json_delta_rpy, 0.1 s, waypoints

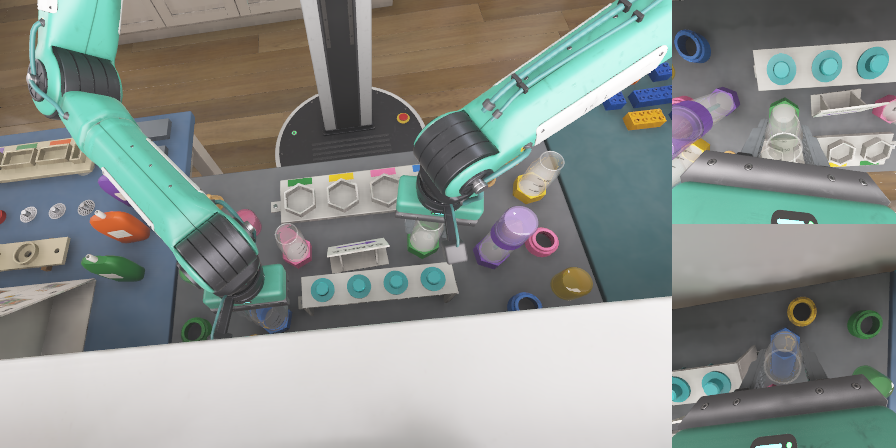R 679 -184 78, 17 1 -99, 1 -100 0, 46. L 579 96 115, 1 -1 -100, -25 -97 0, 47. Base. Camera 792 -22 672, -39 -5 -92, 9 99 -9

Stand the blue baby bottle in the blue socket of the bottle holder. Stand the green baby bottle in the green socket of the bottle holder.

{"right": {"position": {"x": -0.8, "y": -0.8, "z": 0.5}, "rotation": {"roll": 0.1, "pitch": 0.1, "yaw": 0.1}, "grip": 0.38}, "left": {"position": {"x": -18.5, "y": -18.2, "z": 52.1}, "rotation": {"roll": 0.0, "pitch": -0.1, "yaw": -0.3}, "grip": 0.38}, "base": {"forward": -0.2, "left": 0.3, "turn_left": 0.0}}
